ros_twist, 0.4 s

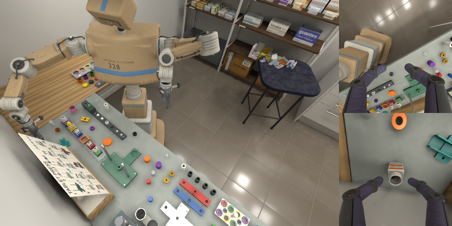R 394 -571 70, 10 -7 -99, 51 86 0, 50, tips 0 -33 146, 0 34 146. L 286 244 302, 1 0 -100, 93 36 1, 37, tips 0 27 146, 0 -27 147. Base. Camera 944 227 1081, -60 4 -80, 2 100 4

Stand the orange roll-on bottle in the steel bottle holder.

right_twist: {linear: {x: 0.000, y: 0.001, z: -0.052}, angular: {x: 0.00, y: 0.00, z: 0.00}}
right_gripper: {position: 0.042}
right_thumb: {thumb_x: 0.000, thumb_y: 0.010, thumb_z: 0.000}
right_index: {index_x: 0.000, index_y: -0.013, index_z: 0.000}
left_twist: {linear: {x: 0.001, y: 0.000, z: 0.000}, angular: {x: 0.00, y: 0.00, z: 0.00}}
left_gripper: {position: 0.037}
left_thumb: {thumb_x: 0.000, thumb_y: 0.000, thumb_z: 0.000}
left_index: {index_x: 0.000, index_y: 0.000, index_z: 0.000}
cmd_vel: {linear: {x: 0.000, y: 0.000}, angular: {z: 0.000}}
